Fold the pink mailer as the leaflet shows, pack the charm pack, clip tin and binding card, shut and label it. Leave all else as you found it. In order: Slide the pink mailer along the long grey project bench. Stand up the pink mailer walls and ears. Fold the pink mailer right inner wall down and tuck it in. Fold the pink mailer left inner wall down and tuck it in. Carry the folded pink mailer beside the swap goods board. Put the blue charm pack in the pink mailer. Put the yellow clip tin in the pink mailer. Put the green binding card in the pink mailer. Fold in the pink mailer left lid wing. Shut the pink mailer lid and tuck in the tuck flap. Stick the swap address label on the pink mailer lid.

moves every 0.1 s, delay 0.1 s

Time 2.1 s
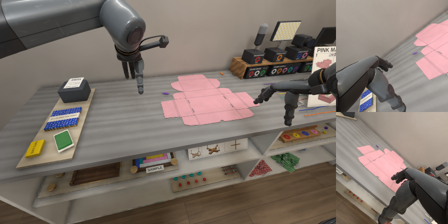C541 R589578341501600500471500596096t517487622i529606624m506607625r482607621e622581250 L474564365500600499530499404096t517513622i529394623m506393625r482393621e415520281

hold
R500498500 L500498500
R500494500e500494500 L500494500e500494500
R500489500e500488499 L500489500e500488500
R500484499e500483499 L500483499e500483500
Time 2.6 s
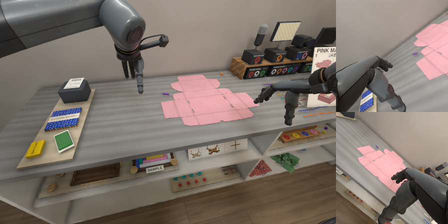C541 R589577341501600500471500596096t517487622i529606624m506607625r482607621e622581250 L474564365500600499530499404096t517513622i529394623m506393625r482393621e415520280

R500479499e500481501 L500479499e500481500
R500474500e500478503 L500474500e501478500
R500475500e500477502 L500475500e501477500
R499476500e500477501 L500476500e500477500
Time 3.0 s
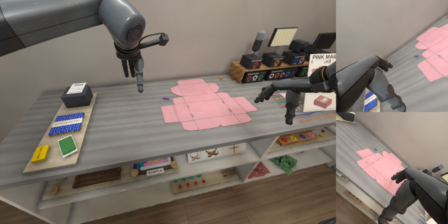C541 R589576341501600500471500596096t517487622i529606624m506607625r482607621e622580251 L474562365500600499530499404096t517513622i529394623m506393625r482393621e416520280

R499478500e500478500 L500479500e500478500
R500479500e500478499 L500479500e500479500
R500479500e500479499 L500479500e500479500
R500478500e500479500 L500478500e500478500
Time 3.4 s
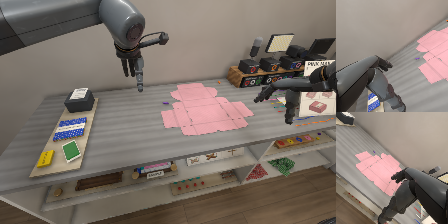C541 R589576341501600500471500596096t517487622i529606624m506607625r482607621e622580251 L474562365500600499530499404096t517513622i529394623m506393625r482393621e416520280

R500478500e500478500 L500478499e500478500
R500478499e500478500 L499478499e500478500
R500478499e500479500 L499478500e500479500
R500479500e500479500 L500479500e500479500
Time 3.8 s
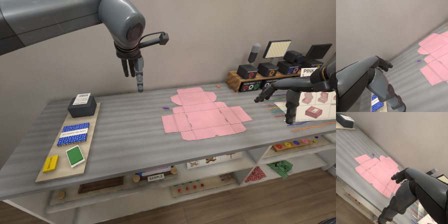C540 R589576341501600500471500596096t517487622i529606624m506607625r482607621e622580251 L474562365500600499530499404096t517513622i529394623m506393625r482393621e416519280

R500479500e500479500 L500480500e500479500
R500480500e500480499 L500481500e500480500
R500480500e500480500 L500480500e500480500
R499480500e500480500 L500479500e500480500
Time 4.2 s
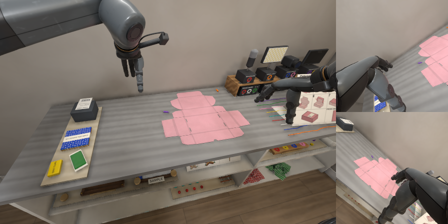C541 R589576341501600500471500596096t517487622i529606624m506607625r482607621e622580251 L474562365500600499530499404096t517513622i529394623m506393625r482393621e416519280

R499480500e500480500 L500480500e500480500
R500481500e500480499 L500481500e499480500
R500484500e499481497 L500484499e499480500
R500489500e499485497 L500489499e499485500
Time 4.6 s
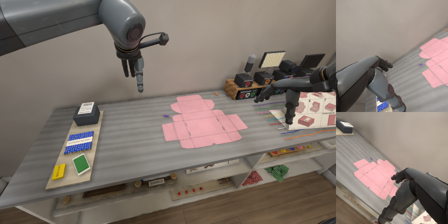C541 R589577341501600500471500596096t517487622i529606624m506607625r482607621e622580250 L474563365500600499530499404096t517513622i529394623m506393625r482393621e416520280

R500494499 L499495500e499493500
hold
hold
hold
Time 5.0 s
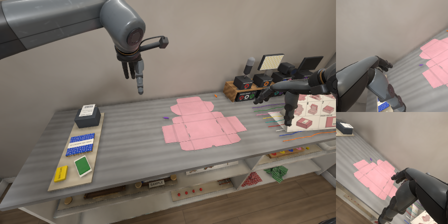C541 R589578341501600500471500596096t517487622i529606623m506607625r482607621e622581250 L473564365500600499530499404096t517513622i529394623m506393625r482393621e415520281

hold
hold
L502499499500500499500
R500500500 L506502499500500496500
L513506498499501492500
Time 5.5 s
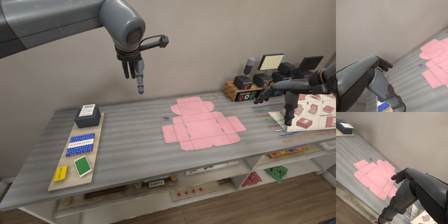C540 R589577341501600500471500596096t517487622i529606624m506607625r482607621e622581250 L475564365502600499530499405096t517513622i529394623m506393625r482393621e415521281

L521508496498502487500
L529509495497502481500e495511502
L537508492496501475500e493514502
L543505490495499469500e491518502
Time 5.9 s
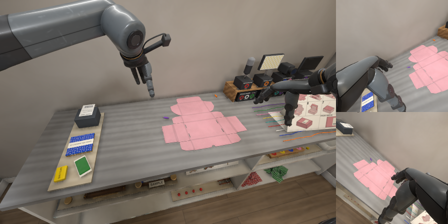C541 R589578341501600500471500596096t517487622i529606624m506607625r482607621e622581250 L488568362528596495526488404096t517513622i529394623m506393625r482393621e413526282

L547499488494498463500e489522502
L547490488491496458500e488526501
L544479488488493453500e488530501
L537469492485490449500e486534499
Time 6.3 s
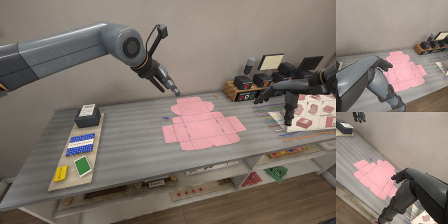C541 R589578341501600500471500596096t517487622i529606624m506607625r482607621e622581250 L510563357577562489517463409096t517513622i529394623m506393625r482393621e409536283

L526458497482487446500e487535498
L510451505478484443500e486537495
L492449514473482440500e487541494
L476453521468481437500e489547491
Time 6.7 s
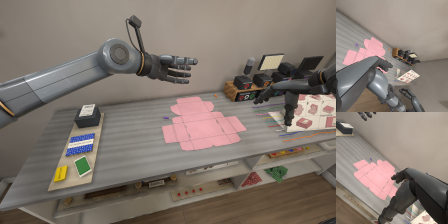C540 R589578341501600500471500596096t517487622i529606624m506607625r482607621e622581250 L516541359599484503491432427096t517513622i529394623m506393625r482393621e404551281

L462463523463480435500
L449477523459481433500
L439495522456483431500
L430515520454484429500
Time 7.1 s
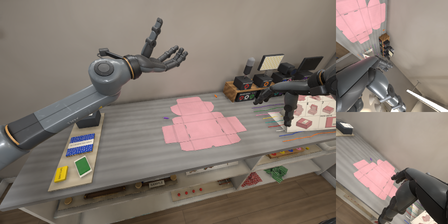C541 R589578341501600500471500596096t517487622i529606624m506607625r482607621e622581249 L495529371542427555436434461096t517513622i529394623m506393625r482393621e401573275

L423535517454484429500e504560474
L421554511456483431500e506557470
L423570502457482434500e508552467
L430581491458480437500e509546464
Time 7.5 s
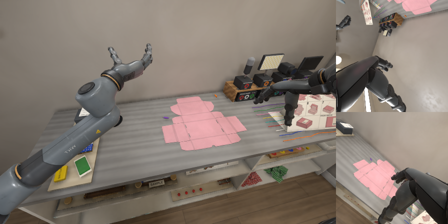C541 R589577341501600500471500596096t517487622i529606624m506607625r482607621e622581250 L460551377467478592406496465096t517513622i529394623m506393625r482393621e403595263

L440587479460479442500e510540463
L452587468463478447500e510535462
L463584460465477452500e511530463
L473576454467477457500e511526465
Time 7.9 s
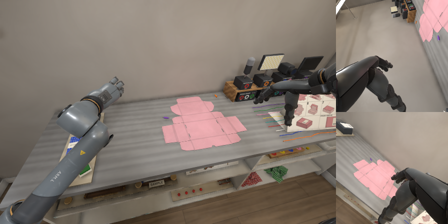C540 R589578341501600500471500596096t517487622i529606624m506607625r482607621e622581250 L438590364455559567437532430096t517513622i529394623m506393625r482393621e406610247

L481567450469479463500e511521467
L487557450472480468500e510517469
L492546452475482473500e510514472
L496537456479484478500e509511476
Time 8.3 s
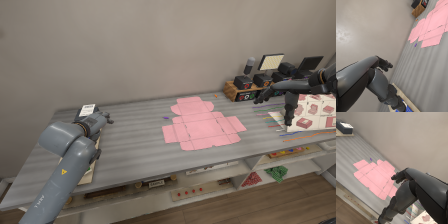C540 R589578341501600500471500596096t517487622i529606624m506607625r482607621e622581250 L433616342480595525475520405096t517513622i529394623m506393625r482393621e411618233

L498529462482487483500e507508480
L499521470485490487500e506505485
L500514478489493491500e505503490
L500508486493495495500e503502494
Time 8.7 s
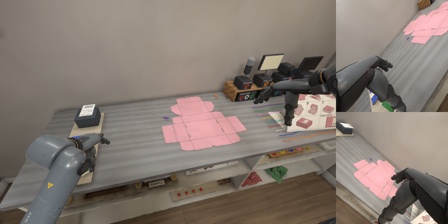C540 R589578341501600500471500596096t517487622i529606624m506607625r482607621e622581250 L433626327498600503492503400096t517513622i529394623m506393625r482393621e413621226

Le501501498
L500501499499499499500
hold
hold
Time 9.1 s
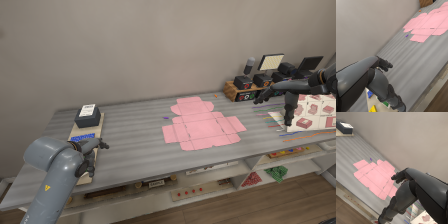C541 R589578341501600500471500596096t517487622i529606624m506607625r482607621e622581250 L433627326500600500495500400096t517513622i529394623m506393625r482393621e414621225

hold
B500500502
B499500508
B497500516
B495500525
R498499500 L499500498 B494500533
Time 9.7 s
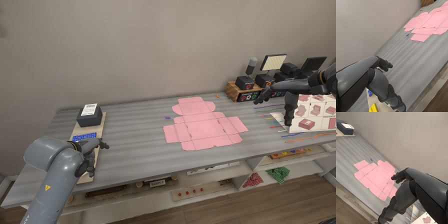C541 R589578341501600500471500596096t517487622i529606624m506607625r482607621e622581250 L433627326500600500495500400096t517513622i529394623m506393625r482393621e414621224

B494500540
B493500546
L499500501 B491500551
L499500500 B490499557
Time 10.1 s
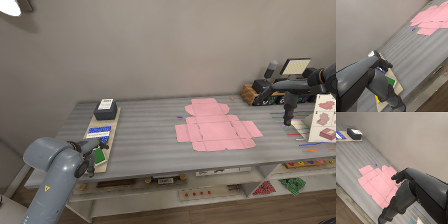C541 R589578341501600500471500596096t517487622i529606624m506607625r482607621e622581252 L433627326500600500495500400096t517513622i529394623m506393625r482393621e414621222

B489499563
B488499568
R499500500 B487499571
B487499576
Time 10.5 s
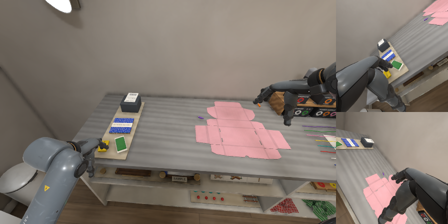C541 R589578342501600500471500596096t517487622i529606624m506607625r482607621e621581252 L433627326500600500495500400096t517513622i529394623m506393625r482393621e414621222

B486499579
B486499582
L499499499 B486499584
R499499500 B485499586
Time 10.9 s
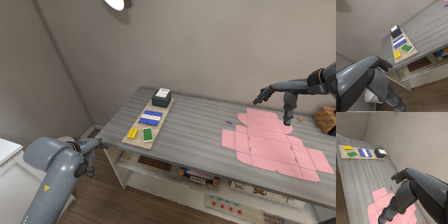C541 R589578342501600500471500596096t517487622i529606624m506607625r482607621e621581253 L433627326500600500495500400096t517513622i529394623m506393625r482393621e414621221

B485499586
B485499586
B485499585
B485499584
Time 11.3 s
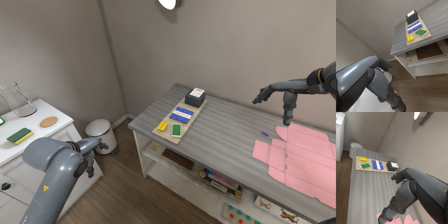C541 R588578342501600500471500596096t517487622i529606623m506607625r482607621e621580253 L432627325500600500495500400096t517513622i529394623m506393625r482393621e414621221

B486499582
B487499579
B487499575
R501500500 B488499570
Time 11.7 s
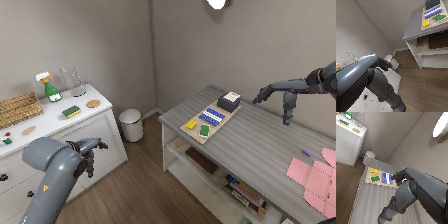C540 R588578342501600500471500596096t517487622i529606623m506607625r482607621e621580253 L432627326500600500495500400096t517513622i529394623m506393625r482393621e414621222

R501500499 L501500500 B489499565
B489499560
B490499555
B491499549
